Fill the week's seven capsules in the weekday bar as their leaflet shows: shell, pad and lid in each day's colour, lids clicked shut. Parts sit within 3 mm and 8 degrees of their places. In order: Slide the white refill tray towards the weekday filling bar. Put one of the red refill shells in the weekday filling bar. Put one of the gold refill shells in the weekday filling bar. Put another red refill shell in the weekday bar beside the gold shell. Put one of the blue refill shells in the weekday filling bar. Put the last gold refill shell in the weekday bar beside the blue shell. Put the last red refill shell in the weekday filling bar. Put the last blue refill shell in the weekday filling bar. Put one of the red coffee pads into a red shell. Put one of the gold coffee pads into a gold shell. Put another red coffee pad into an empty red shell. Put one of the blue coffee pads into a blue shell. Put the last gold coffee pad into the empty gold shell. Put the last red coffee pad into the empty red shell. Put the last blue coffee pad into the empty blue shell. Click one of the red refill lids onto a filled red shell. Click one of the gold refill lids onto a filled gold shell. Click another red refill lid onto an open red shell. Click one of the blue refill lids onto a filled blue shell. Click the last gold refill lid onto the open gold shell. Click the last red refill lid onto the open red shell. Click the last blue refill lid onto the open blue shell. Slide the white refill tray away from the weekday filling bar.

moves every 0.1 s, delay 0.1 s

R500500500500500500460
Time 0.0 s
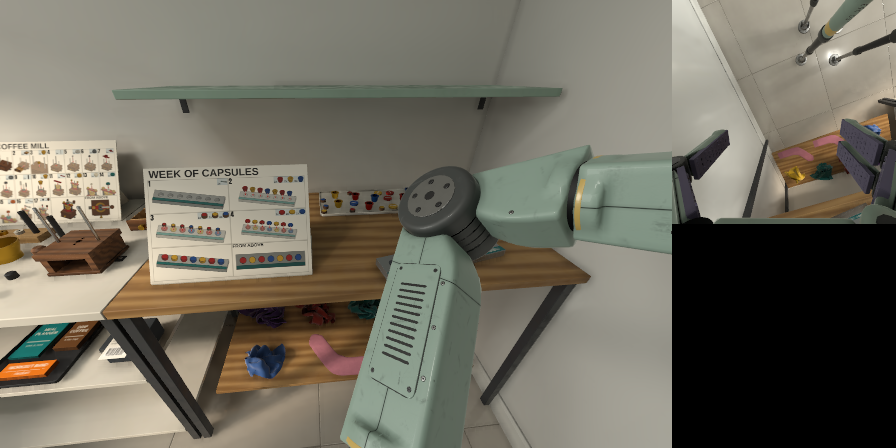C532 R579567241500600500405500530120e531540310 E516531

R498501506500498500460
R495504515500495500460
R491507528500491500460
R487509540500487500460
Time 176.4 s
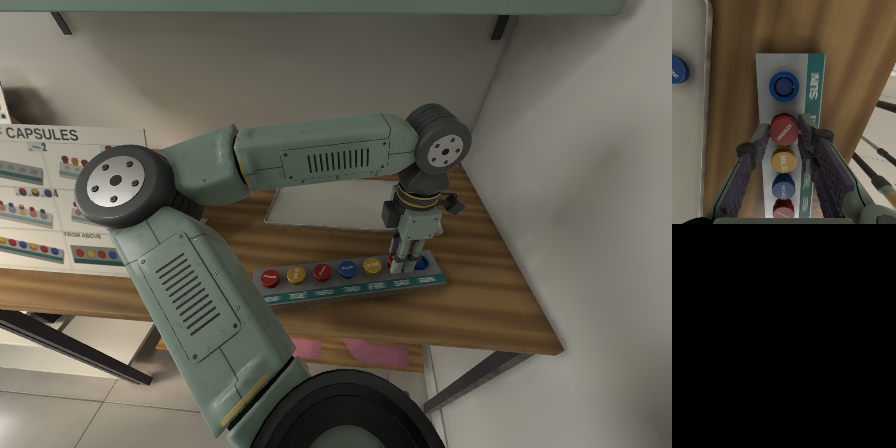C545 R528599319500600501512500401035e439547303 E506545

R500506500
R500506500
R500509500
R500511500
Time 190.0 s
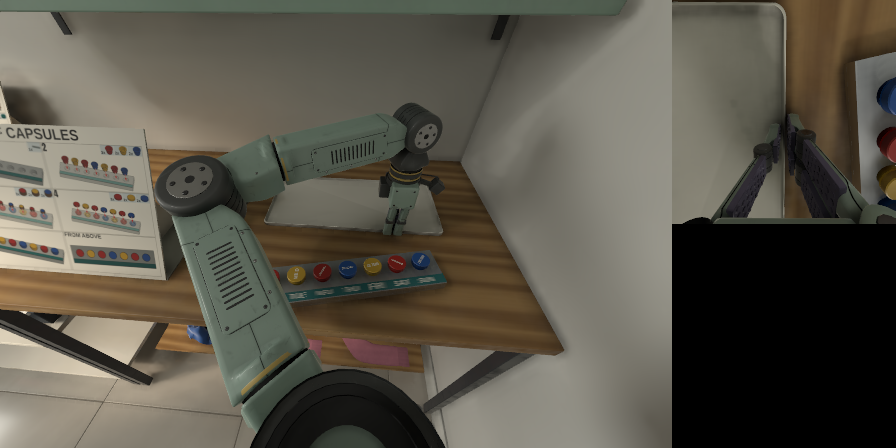C545 R532607349501600500490500401003e449557314 E506545

hold
hold
hold
hold
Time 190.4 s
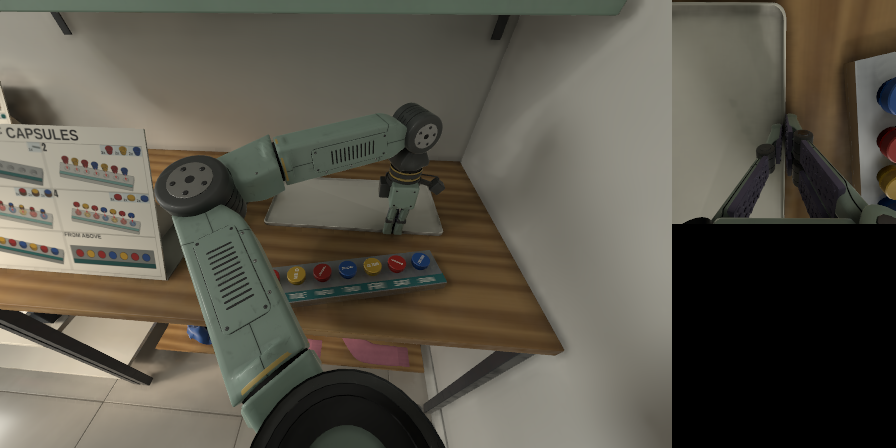C545 R532607349501600500490500401003e449557314 E506545

R496500505
R492500510
R488500517
R484500522
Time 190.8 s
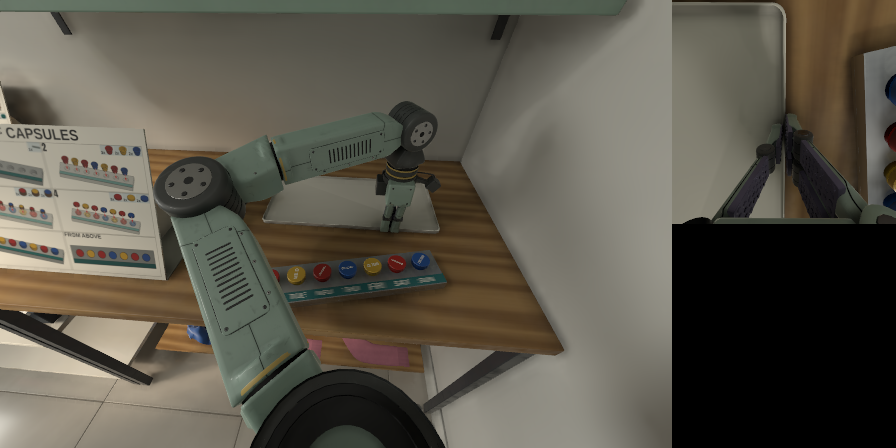C545 R529607353500600500489500401003e448557314 E506545

R481500526
R479500528
R478500530
R479500529
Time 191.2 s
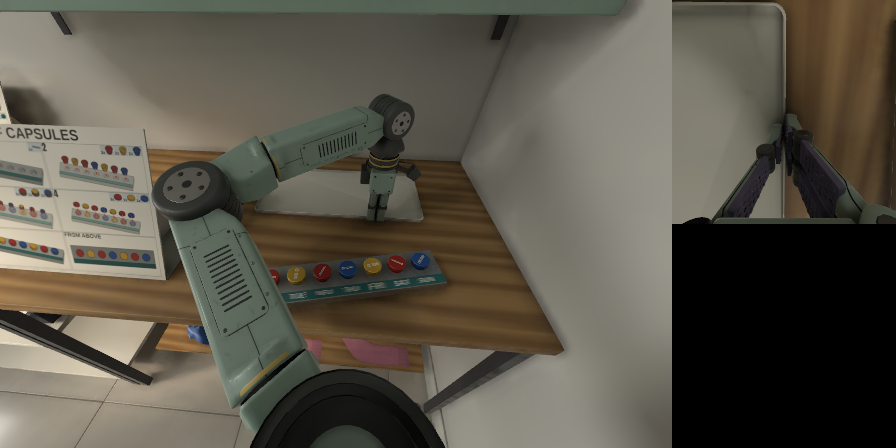C545 R521607365500600500489500401003e447559314 E506545

R480500529
R479500529
R480500527
R481500526
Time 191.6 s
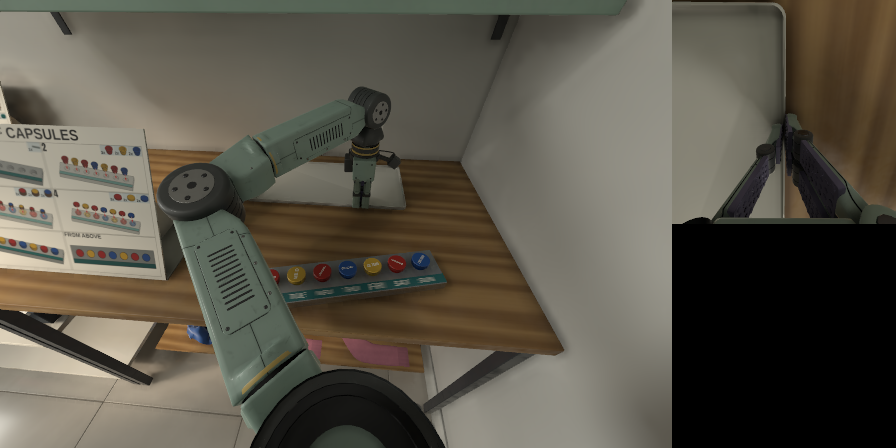C545 R512607377501600499489500401003e448560315 E506545

R484500522
R487500518
R491500512
R494500509
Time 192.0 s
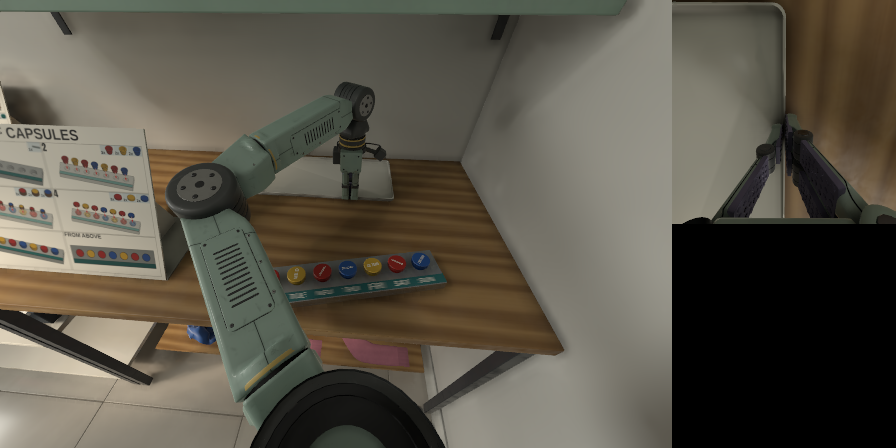C545 R507607384501600500489500401003e449560316 E506545

hold
R499500502
hold
hold
R500500500500500501520
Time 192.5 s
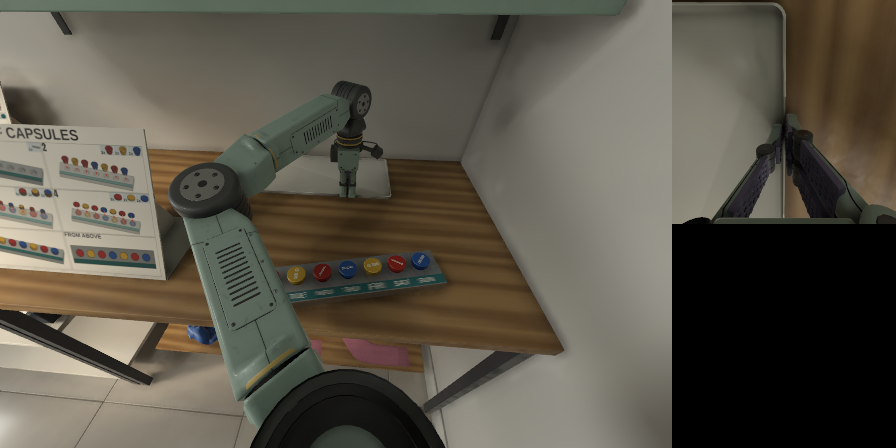C545 R506607386501600500490500401003e450561316 E506545

hold
hold
hold
hold
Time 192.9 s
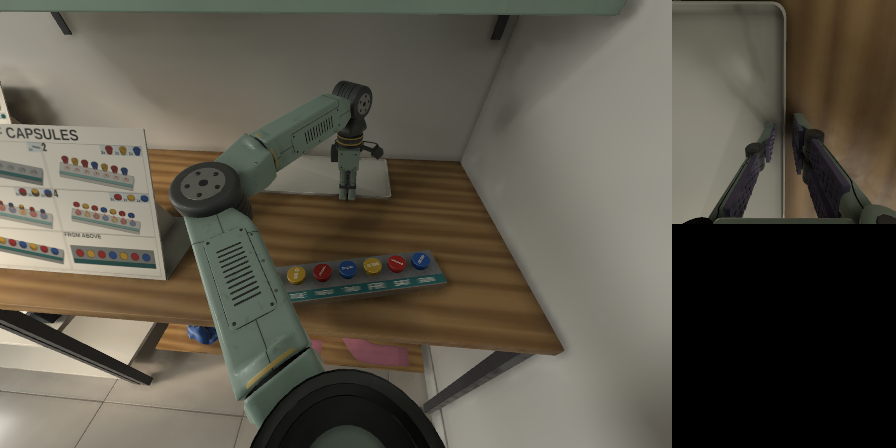C545 R506607386500600500490500401026e450560316 E506545

hold
R500498500
R500492500
R500484499500500500540
R498473494500500500540
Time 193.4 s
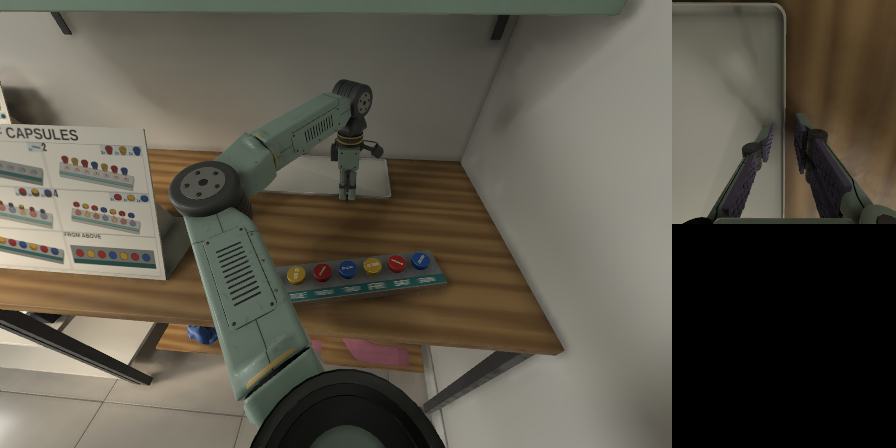C545 R506606386500600500490500401026e451560316 E506545

R495467487500500500540
R489470476500500500538
R485478466
R483489460
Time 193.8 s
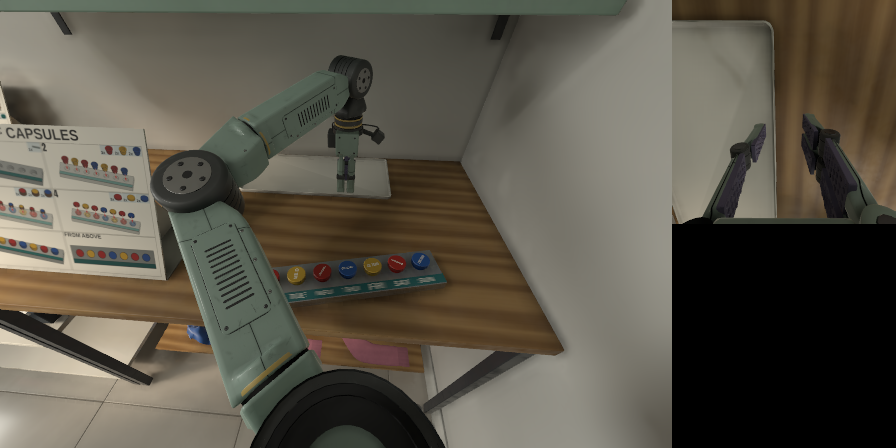C545 R503593378500600500490500401053e444552310 E506545

R482497459
R483500462
R486501468
R491501477
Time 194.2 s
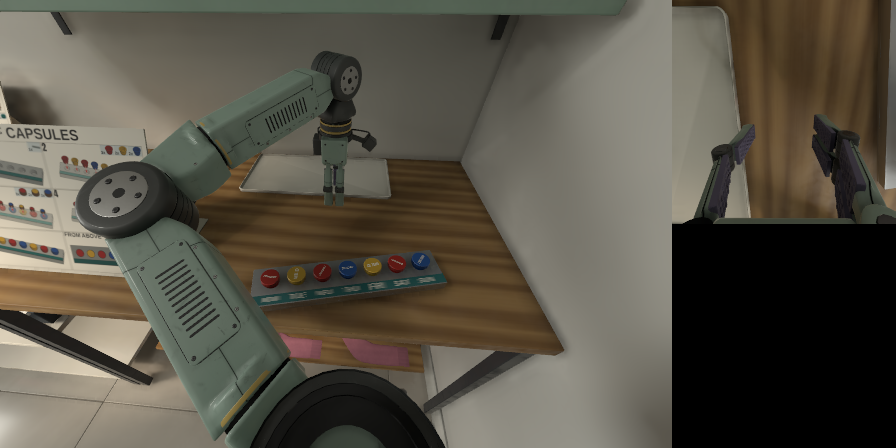C545 R495591362500600501490501401070e433552299 E506545

R494501485e490505491
R497500493
hold
hold
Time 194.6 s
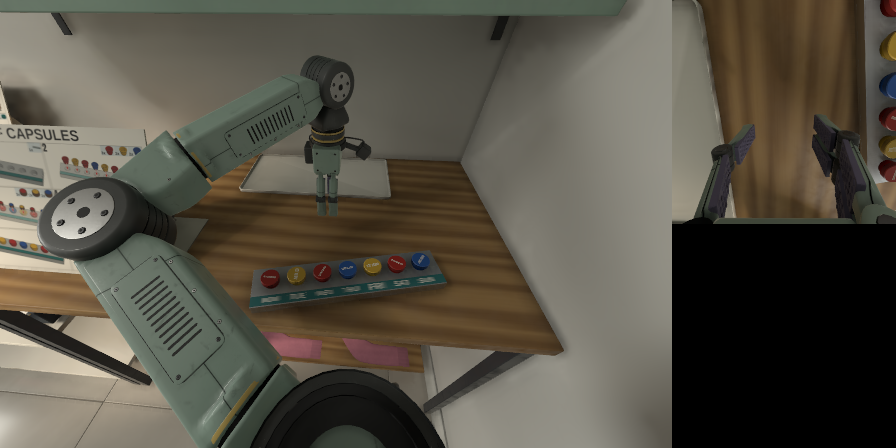C545 R493591357500600500490500401070e430553296 E506545

hold
hold
hold
hold
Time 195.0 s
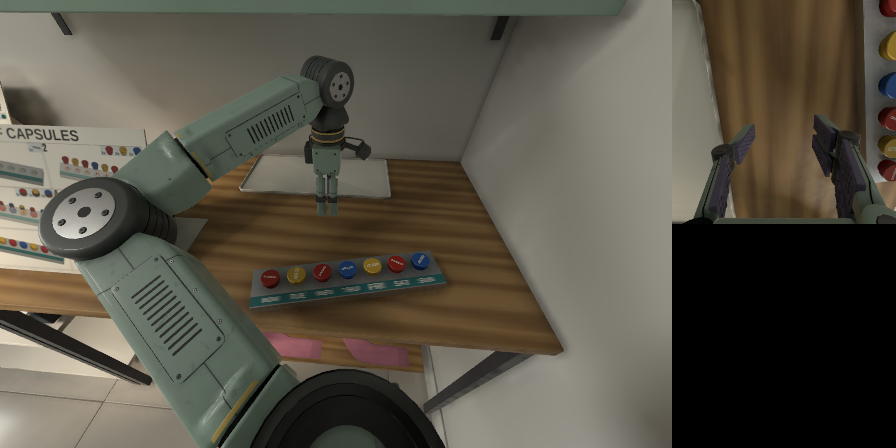C545 R493591357500600500490500401070e430553296 E506545

hold
hold
hold
hold
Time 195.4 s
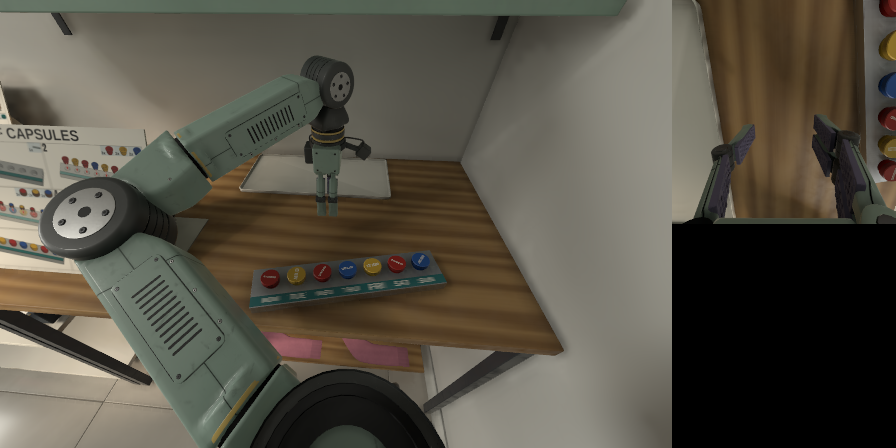C545 R493591357500600500490500401070e430553296 E506545

done
